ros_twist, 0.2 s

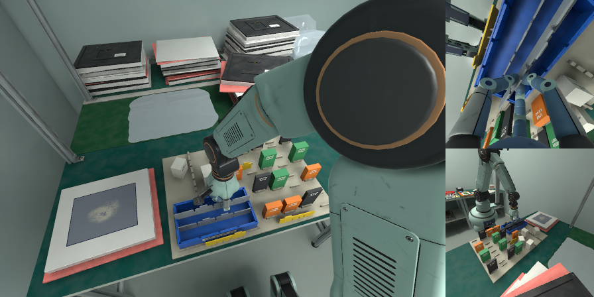R 336 114 842, -4 3 -100, 100 0 -4, 0, tips 0 -10 146, 6 4 146, -6 5 146. Base. Camera 52 190 1437, 63 -17 -75, -26 -96 0

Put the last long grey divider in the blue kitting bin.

twist: {linear: {x: 0.000, y: 0.000, z: -0.005}, angular: {x: 0.00, y: 0.00, z: 0.00}}
gripper: {position: 0.000}
thumb: {thumb_x: 0.000, thumb_y: 0.000, thumb_z: 0.000}
index: {index_x: 0.000, index_y: 0.000, index_z: 0.000}
middle: {middle_x: 0.000, middle_y: 0.000, middle_z: 0.000}
cmd_vel: {linear: {x: 0.000, y: 0.000}, angular: {z: 0.00}}
